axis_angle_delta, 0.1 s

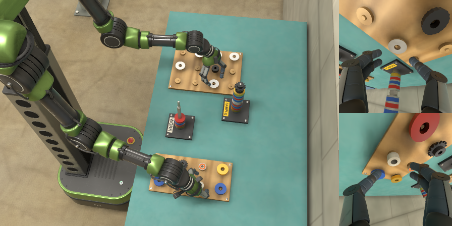R 622 -289 63, 23 41 -88, -70 70 14, 62, tips 0 -40 146, 12 39 147, -12 39 147. L 624 221 56, 19 -36 -91, 77 63 -9, 59, tips 0 39 146, 12 -37 146, -12 -37 147. Base. Camera 672 -815 1604, -13 47 -87, 99 16 -6

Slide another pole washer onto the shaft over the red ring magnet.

right position: 0.0 0.0 0.0; gripper: 6.2; thumb: 0.0 0.0 0.0; index: 0.0 0.0 0.0; middle: 0.0 0.0 0.0
left position: 0.0 0.1 0.0; rotation: -0.57 -0.22 0.79 5.7; gripper: 5.1; thumb: 0.0 -0.3 0.0; index: 0.0 0.2 0.0; middle: 0.0 0.2 0.0
base: 0.0 0.0 0.0
